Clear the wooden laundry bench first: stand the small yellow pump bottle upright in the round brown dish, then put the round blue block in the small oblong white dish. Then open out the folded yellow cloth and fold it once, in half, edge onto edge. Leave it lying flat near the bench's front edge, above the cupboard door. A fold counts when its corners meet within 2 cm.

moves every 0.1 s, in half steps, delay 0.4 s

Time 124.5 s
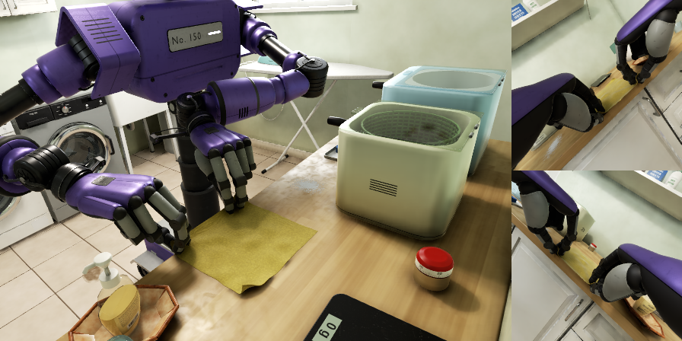C529 R442625403547587485582450471000t527582715i541603718m510603717r482575598l461573589e266583470 L473625441526587458455549575000t526419715i541399719m511397717r483426603l462428593e540572564

R532436474507500516500t501510496i499493498m500497499r500501499l500500499 L533436472511500509500t503481492m499509496e521464502
R541436469506500518500t502514494i499491497m500495498 L539438468515500511500t503480492i498513496
R541446469504498517500t502518493i498489496m500494497 L542446467515500511500t503479491m500510495
R539454468505500515500t503523490i498487495m500491496l501500500 L539454468511500509500t503478491i497513495l501500499
R541464469504500512500t503524489i497487495 L540464467510500508500t504477490i497514495m499511495e518462503
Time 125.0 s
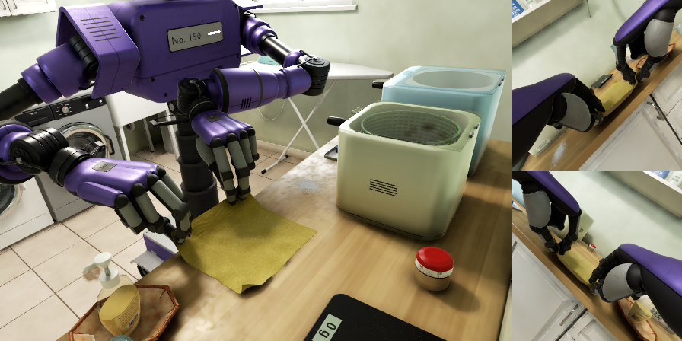C529 R445616401542590487585456470000t527582714i541602718m510603717r482575598l461573589e270579460 L476615439523590463453544577000t526419715i541400719m511397718r482426600l462428591e541570564

R542476467502500512500t503524489i497486495m499490496 L542478467508500507500t504476490m499511495e521442502
R540484467502502512500t503525489 L544482466508500507500i497515495r500499499e519434501
R540486467501502509500 L543486468508500507500t504475489m499512495e514438502
R540496467501502509500e591368447 L543494468508500507500t504474488i497516494m499513494r500499498l500500499e507444499
R540504467502502512500i498485495e601370453 L544502466507500509500t504473488e503454499
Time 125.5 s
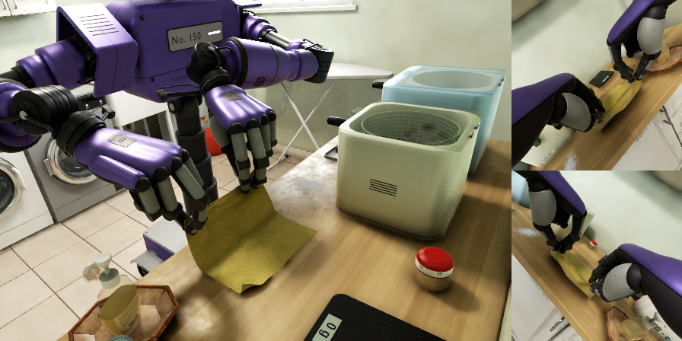C529 R456603392526596494591473469000t527583714i541602718m511602717r482576598l461573589e286553434 L486603430513597478450526583000t526418715i542400719m511398718r482426600l462427591e543558562

R541508463502502512500t503525489 L547506465507500509500e495478496
R546518463502502512500 L549516464508498507500i496516494e484508491
R549528460502502512500m500490496 L551528460510498508500l501499499e475510488
R548542463502502512500 L550544462510500508500e467502480
R542552465502502512500t503525488 L549548466506498507500e466514482
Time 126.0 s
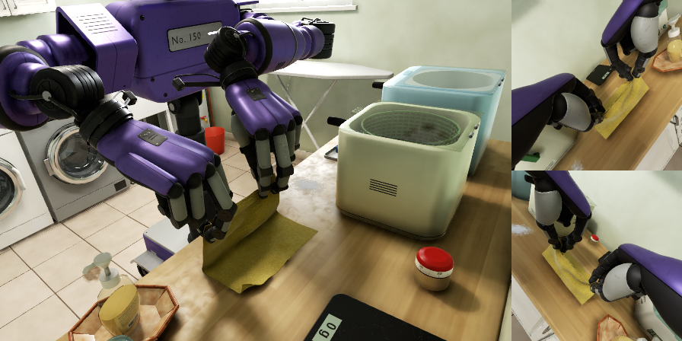C529 R467601383512599499594488468000t527584714i541602718m510602717r482576598l461573589e305521421 L498602421505599490449511585000t526418715i542400719m510398718r482425599l461427590e544539560

R534552471499502508500 L538546475503498503500e466530484
R526546478497502503500 L528544484500498500500e467534484
R516544483 L521540487496498498500
R511540485496502498500 L516538492497498497500
R503528493 L512526498
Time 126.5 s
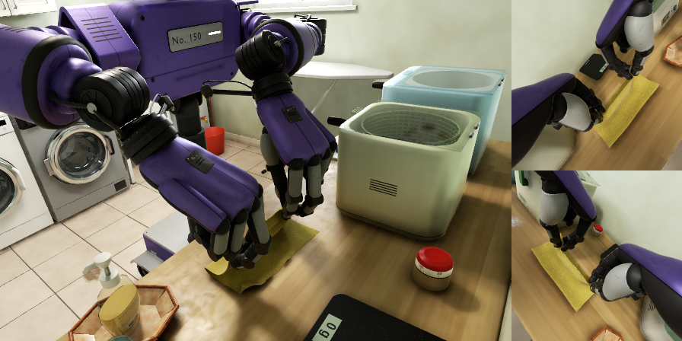C529 R479610373496600506595506468000t527584714i542602719m511602717r482576598l461573589e335502413 L510611411494600504450493586000t526418714i541400719m510398718r482425598l461426589e535537555

R499512497 L506510502
L504500506497498497500
R493500501497500497500
hold
L500504504
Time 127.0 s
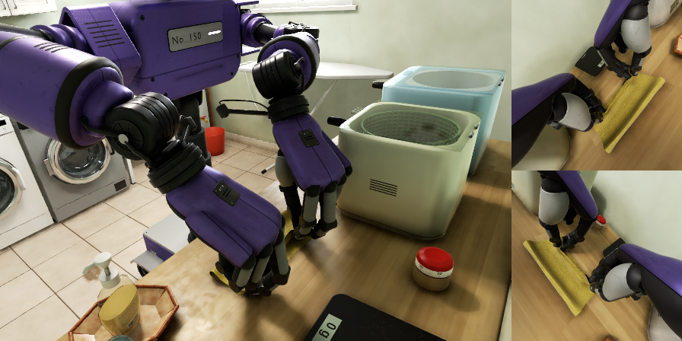C529 R485620369491599507594511468000t528584714i542602719m511602717r482576598l461573589e348502410 L515621407492599507450490586000t526418714i541400719m510398718r482425598l461426589e530542553

hold
hold
R482488508 L488484513
R469474518 L478468521
R459458526 L468452530
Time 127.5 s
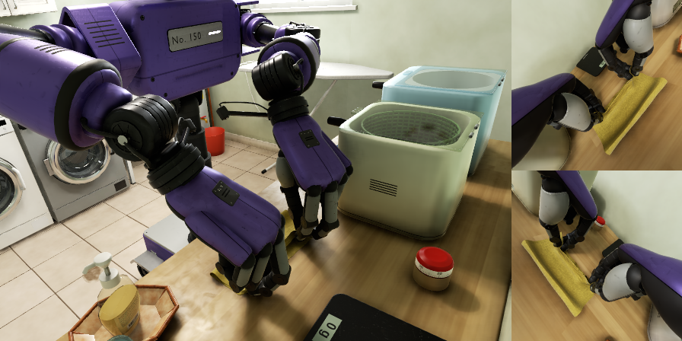C529 R485620369493600506594509468000t528584714i542602719m511602717r482576598l461573589e347502410 L515621406493600506449492585000t526418714i541400719m510398718r482425598l461426589e531542553

R457452530 L463448532
R456452529 L462450530e496480498
R453456530 L459454531e494478498
R452462532 L458456533e494484498
R451466534 L455462536e496490500
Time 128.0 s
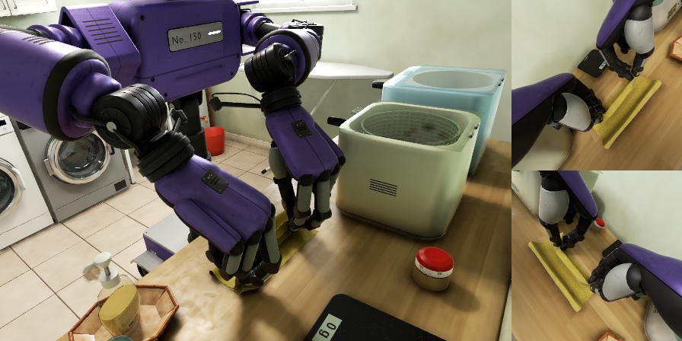C529 R481615372494600505594507467000t528584714i542602719m511602717r482576598l461573589e339501412 L511615410493600504449493585000t526418714i541400719m510398718r482425598l461426589e534540555

R456478529 L461474532
R465490522 L469486522
R493510501 L497506501
R519526480 L525524482
R534540469 L540540471
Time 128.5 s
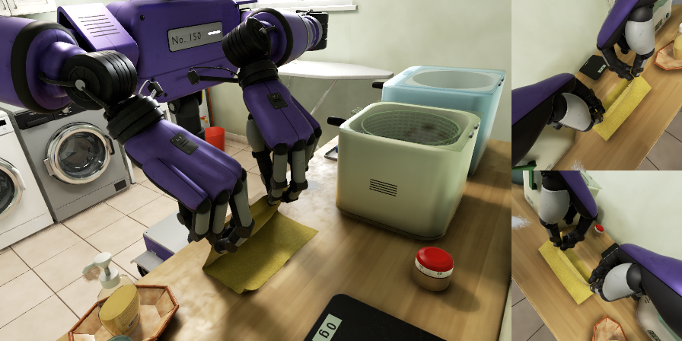C529 R470602381496600504594506467000t528584714i542602719m511602717r482576598l461573589e322504416 L500602418494600504448494585000t526418714i541400719m510398718r482425598l461426589e539532557

R537546468 L543548470
R531546472 L537546472
R530546475 L533546477
R525546476 L532546481e481532492
R522544479 L528544484e480528490
